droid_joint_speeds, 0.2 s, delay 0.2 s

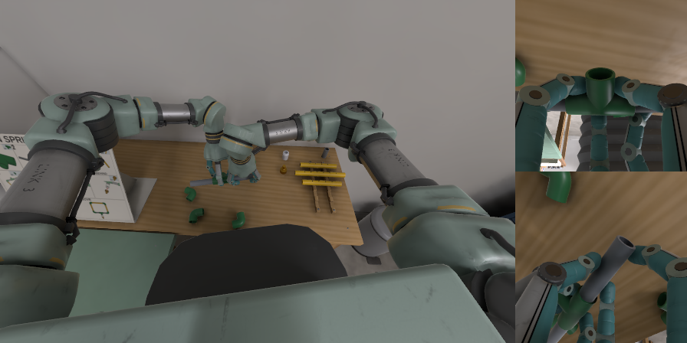R joints 82 14 -95 107 -148 106 59, 477 -2 83, 25 -1 -97, -97 -3 -25, 36, tips 0 -8 148, 27 23 147, -25 24 147. L joints 92 15 -113 76 -94 96 -35, 479 77 73, -36 1 -93, 46 -87 -18, 30, tips 0 21 145, 18 -12 146, -21 -15 146. Torso joints 371. Base. Head -7 53. Camera 101 -9 598, 60 -7 -80, -12 -99 0

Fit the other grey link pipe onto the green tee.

[0.00, -0.06, 0.00, -0.03, -0.01, 0.01, 0.02, 0.85, 0.000, 0.000, 0.000, 0.000, 0.000, 0.000, 0.000, 0.000, 0.000, 0.00, 0.00, 0.00, 0.00, 0.00, 0.00, 0.00, 0.90, 0.000, 0.000, 0.000, 0.000, 0.000, 0.000, 0.000, 0.000, 0.000, 0.000, 0.000, 0.000, 0.00, 0.00, 0.00]
